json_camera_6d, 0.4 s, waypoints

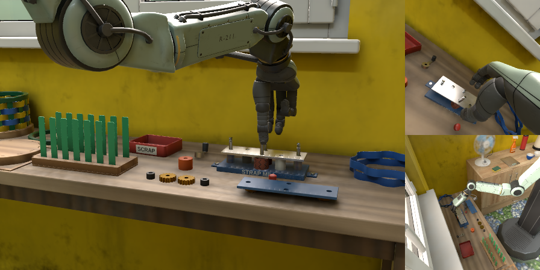R 142 -10 953, 0 97 25, 37 -24 90, 69, tips 20 11 149, 30 99 150, 8 99 150, -13 48 80. Camera 304, 0 -97 -23
{"arm": {"position": [0.142, -0.010, 0.953], "rotation": [-0.930, -0.090, 0.358, 0.369, -0.238, 0.899], "gripper": 0.069, "thumb": [0.020, 0.011, 0.149], "index": [0.030, 0.099, 0.150], "middle": [0.008, 0.099, 0.150], "ring": [-0.013, 0.048, 0.080]}}

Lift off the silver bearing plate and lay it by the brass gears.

{"arm": {"position": [0.155, 0.026, 0.966], "rotation": [-0.939, -0.078, 0.336, 0.345, -0.245, 0.906], "gripper": 0.067, "thumb": [0.020, 0.013, 0.149], "index": [0.030, 0.099, 0.150], "middle": [0.008, 0.099, 0.150], "ring": [-0.013, 0.048, 0.081]}}
